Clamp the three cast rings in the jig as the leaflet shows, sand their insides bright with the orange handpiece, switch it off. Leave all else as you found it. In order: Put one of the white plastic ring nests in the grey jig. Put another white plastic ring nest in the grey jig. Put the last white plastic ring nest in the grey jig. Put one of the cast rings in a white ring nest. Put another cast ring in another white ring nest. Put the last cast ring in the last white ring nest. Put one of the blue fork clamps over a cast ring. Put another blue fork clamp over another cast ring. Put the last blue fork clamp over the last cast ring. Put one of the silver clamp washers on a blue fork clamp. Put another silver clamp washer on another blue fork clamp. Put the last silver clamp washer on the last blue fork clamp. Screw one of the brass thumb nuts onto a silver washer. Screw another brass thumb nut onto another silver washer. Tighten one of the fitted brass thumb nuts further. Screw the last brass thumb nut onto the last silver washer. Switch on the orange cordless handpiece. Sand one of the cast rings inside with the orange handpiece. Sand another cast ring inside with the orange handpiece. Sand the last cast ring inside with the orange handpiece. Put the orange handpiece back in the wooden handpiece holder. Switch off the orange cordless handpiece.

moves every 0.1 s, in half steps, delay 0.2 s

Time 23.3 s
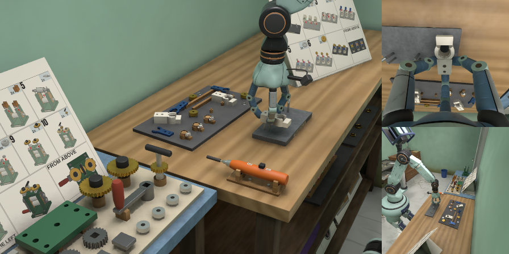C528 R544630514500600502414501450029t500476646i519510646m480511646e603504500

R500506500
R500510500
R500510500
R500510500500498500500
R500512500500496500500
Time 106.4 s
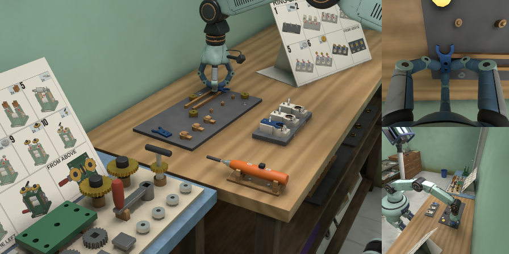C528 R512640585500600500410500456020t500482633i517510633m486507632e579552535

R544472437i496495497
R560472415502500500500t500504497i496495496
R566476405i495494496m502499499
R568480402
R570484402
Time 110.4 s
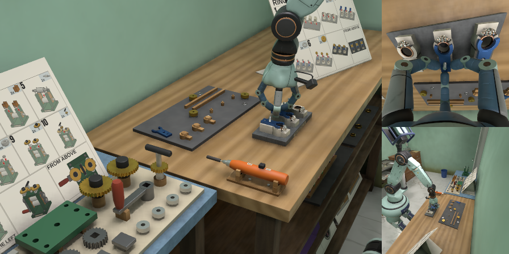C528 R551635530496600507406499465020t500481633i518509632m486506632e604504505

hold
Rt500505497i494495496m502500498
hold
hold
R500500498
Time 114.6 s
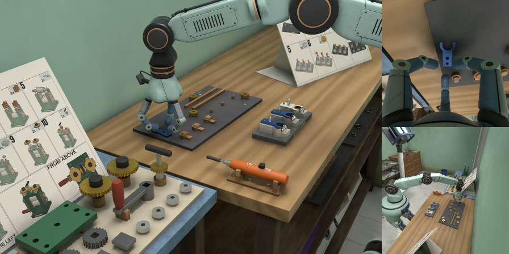C528 R478638511500600500596500526030t500477633i520511632m480511632e562558499

R500524500
R500518500
R500510500
hold
hold
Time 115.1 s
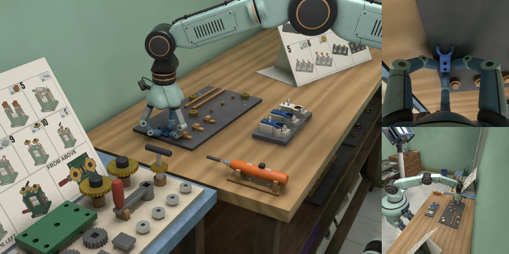C528 R478643512500600500596500526030t500477633i520511632m480511632e562558500

Rt500506500i496498500m504498500
hold
Rt500505500i496498500m504498500
Rt500498500i498499500m504498500
Ri500500499m504498501
Rm504498500
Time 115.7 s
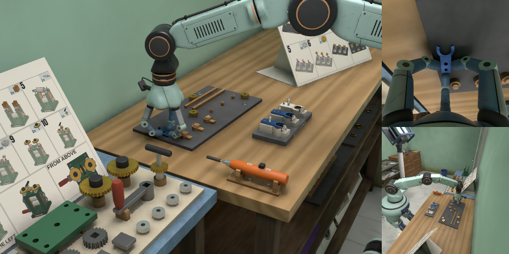C528 R478643512500600500596500526022t500482633i517510633m484509632e562559500

Rt500502499i497498499m501499499
Rt500505498i495497498m503498497
Ri495497497
Ri496497498m501499499
hold
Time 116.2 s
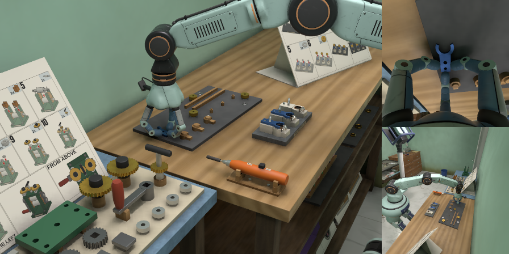C528 R478643512500600500596500526019t500481633i516510632m487507631e562559500

hold
R500490500m501500499
R506478501500496500500
R529466511502466500500
R559462522502432500500t500503498m501500500
R580468530500408500500i496495497
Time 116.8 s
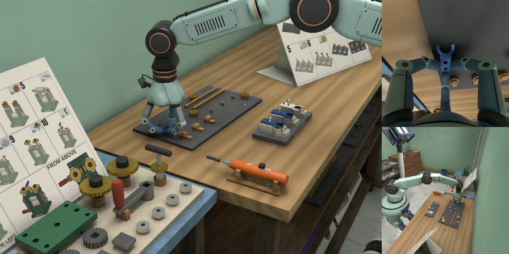C528 R479641512500600500596500528019t500481633i516510633m487507631e562557500

R590478533500398500500m502499500
R592484535500392498500t500504498i495495496m502499499
R592484535500392496500t500505497m503499498
R592486535500390496500i495494496
R592488535502390498500
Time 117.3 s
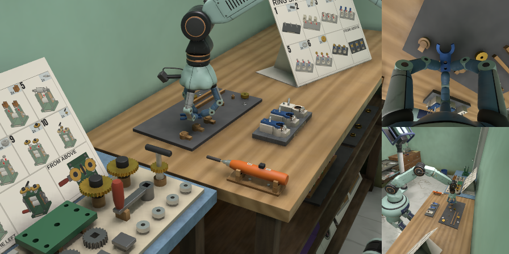C528 R499634520499600500545500589019t500481633i516510633m488507632e575531504

R590488535502392498500m502499499
R592488535502392496500
R592490535502392496500
R592490535502390496500
R590490535502392496500
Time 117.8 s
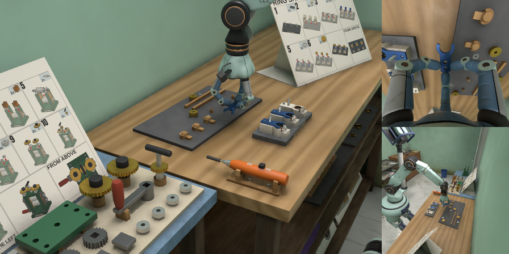C528 R527630530500600501438499579019t500481633i516510633m488507631e591515507

R590492535502390496500
R590498535502392496500
R588502533502396496500
R567506525502418498500
R546506517502444498500
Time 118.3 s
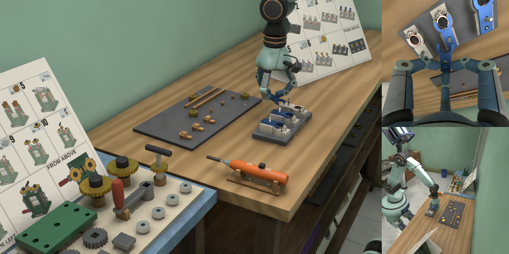C528 R552628540500600502401500489019t500481633i516510633m488507631e605505509

R523504510502470498500
hold
hold
hold
R498500500498500498500i494493495m501499500
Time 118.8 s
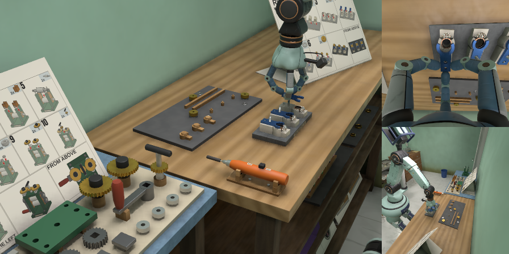C528 R560629543500600503411501454019t500481633i516510633m488507631e610502509

R496500502492496497500
R496500504492494497500
hold
R500504500
R500508500498500500500
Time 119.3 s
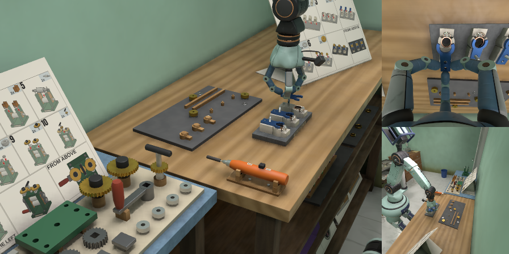C528 R560629544502600499412501452019t500481633i516510633m488507632e609504510

R500512500498498500500
R500512500
R500510500
R500510500500498500500
R500512500
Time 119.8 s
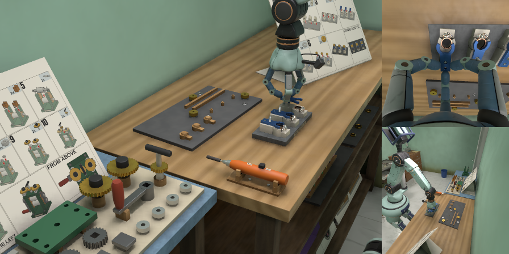C528 R559632544502600498413500451019t500481633i516510633m488507632e607505512

R500510500500502500500
R500506500500506500500
R502502500500508500500
R502502500500508500500
R500504500500512500500
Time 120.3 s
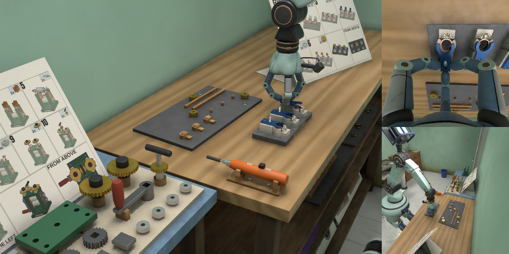C528 R559634544502600498412500452019t500481633i516510633m488507632e606506513

R500508502500516500500
R500508500500514500500
R500504500
hold
R500500500
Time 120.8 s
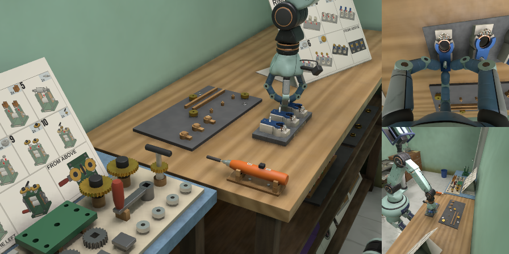C528 R560635544501600497407500463019t500481633i517510633m488507632e606506513

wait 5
R500500500500498500500t500503498i496496497m501500500
Rt500501500i499500500m501500500
Rt500498500i502501500m498501500
Rt500496500i503502500m496502500
Rt500497500m495502500
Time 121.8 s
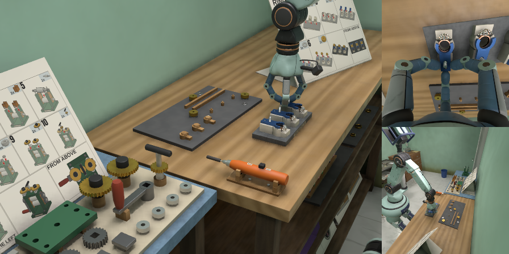C528 R560635544501600497408500462019t500481633i517510633m488507632e606506513

Ri501500500m495503501
hold
hold
R500496500t500501500
R500486500
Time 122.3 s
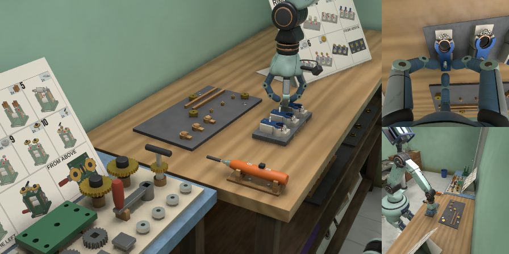C528 R560635544501600497408500462027t500478633i519511633m482510632e606506513

R488480505t500503499i498499499m502499499
R466482520502500500500t500504498i495497497m504497498
R445494534t500501499i498499499m501499499
R432506543502500502500t500502499i497498499m503498499
R427518548t500499501i501501501m499501501
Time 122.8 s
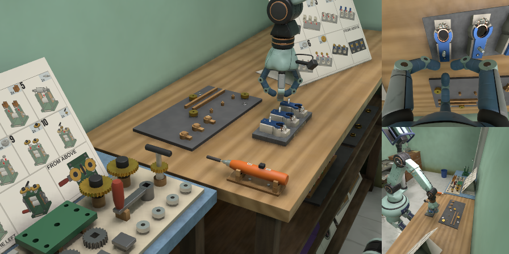C528 R555632547501600498408501462021t500481632i516509631m484509631e605506513

R427522548502500502500
R436522541504500502500t500499501
R453518529
R470512517
R487506507
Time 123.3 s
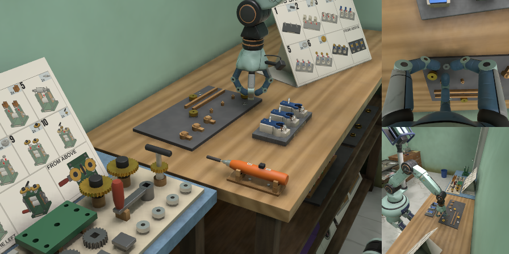C528 R537636558501600500408501462022t500480632i516510632m484509632e594518520

R498502502500500502500
hold
R500500500
R498508500
R498522500
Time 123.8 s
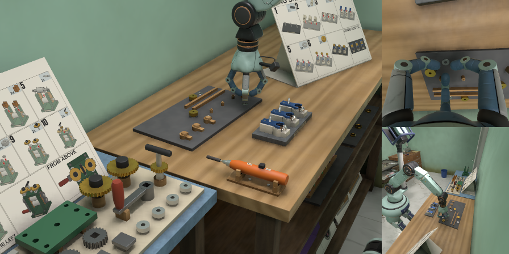C528 R534638560500600500408500462023t500480632i517510632m484510632e591521522

R498528500500500502500
R498524500
R500516500
R500508500
hold
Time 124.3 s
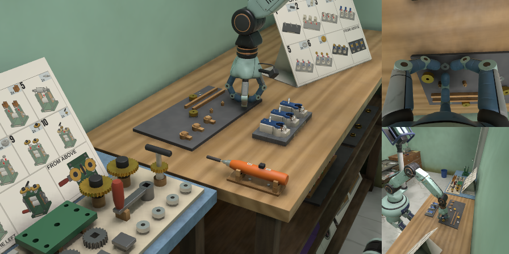C528 R533643560499600500408500462023t500480632i517510632m484510632e590524523

Rt500505501i497498501m503498501
Ri496498501m504498501
Rt500505500i496498500m504498500
Rt500505500i495497500m505497500
Rt500504500m505497500
Rt500502500i498499500m502499500
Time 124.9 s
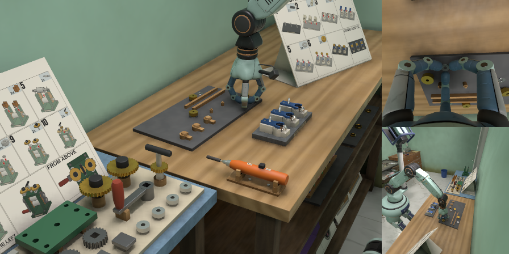C528 R534643560499600500408500462016t500485633i514508633m486508633e590524523

Rt500501498i497498497m503498497
Rt500503496i495497495m505497495
Rt500503497i495497496
hold
hold
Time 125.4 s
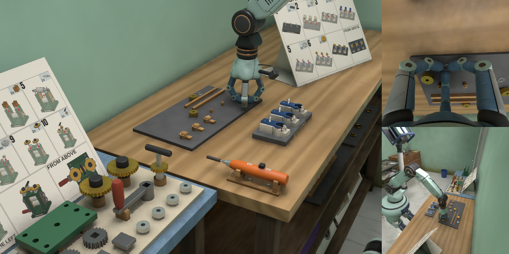C528 R533643560499600500408499462012t500486633i512507633m488507633e590524523

R500490500
R502478496
R507468469
R516464438
R521466413
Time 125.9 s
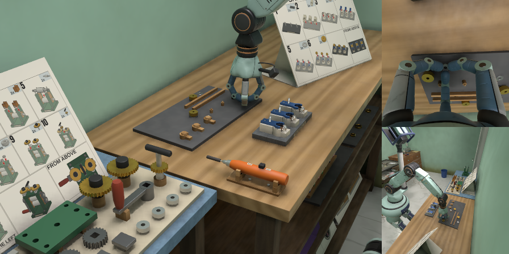C528 R534641560499600500408499462012t500486632i512507633m488507633e590523522

R524470403
R524474399
R525476397498500500500
R525478397
R524482401
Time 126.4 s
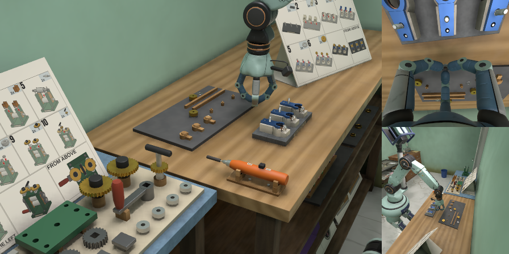C528 R538633540499600501408499462012t500486632i512507633m488507633e598510510

R518494422
R512504446
R507504473
hold
hold
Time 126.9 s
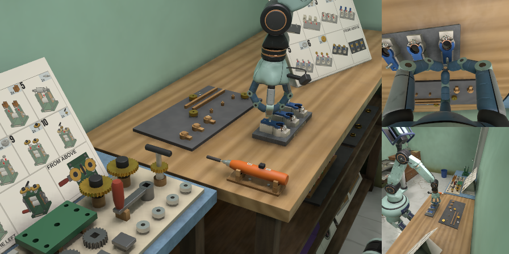C528 R545629515499600501408499462012t500486632i512507633m488507633e604503500

hold
R500502500
R500506500
R502510500
R502512500
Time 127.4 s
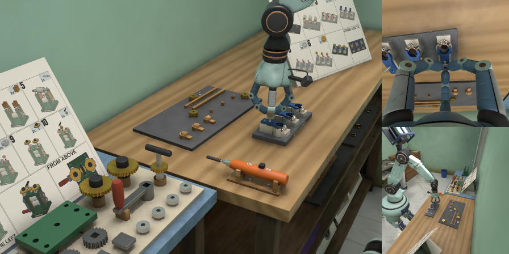C528 R545630514499600500408499462012t500486632i512507633m488507633e604503500

R500512500
R500512500
R500510500
R500510500
R500512500
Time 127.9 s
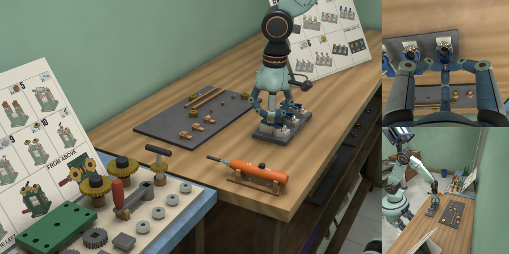C528 R545633514499600500408499462011t500486632i512507633m488507633e602504501

R500512500
hold
R500500500
hold
hold
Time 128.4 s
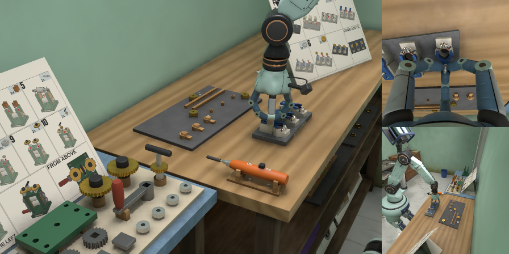C528 R545635514499600500408499462012t500486632i512507632m488507632e601505501

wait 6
Rt500501499i498499498m503499498
Rt500501500i499500500m501500500
Rt500498500i502501500m498501500
Rt500495500i504502500m496502500
Rm496502500
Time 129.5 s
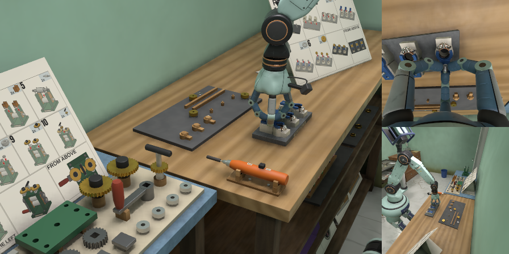C528 R545635514499600500408499462012t500486632i512507632m488507633e601505501

hold
hold
hold
R500496500
R500488500
R485484512500508500500t500499500i501501500m499501500
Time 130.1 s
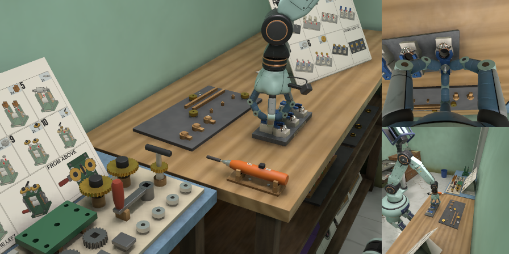C528 R545635514499600500408499462021t500482632i516509632m484509633e601505501

R459484528500524500500
R432490545500538500500
R417502555500546500500
R412512558500550500500
R412516560500550500500
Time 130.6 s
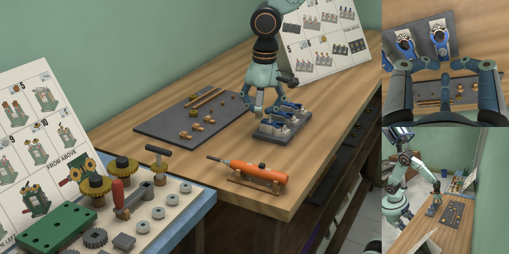C528 R540631518499600500404499473023t500481632i517510632m483509633e598508503

R412520560500550502500
R413522557500548502500
R425520550500542502500
R444514538500532502500
R466508522500520502500
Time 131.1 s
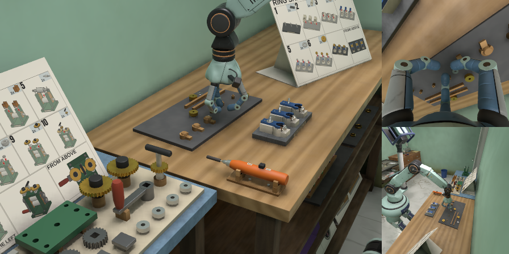C528 R514636535500600500403500523023t500481632i517510632m483510633e582525511

R487504507
hold
hold
R500500500
R500502502500484500500
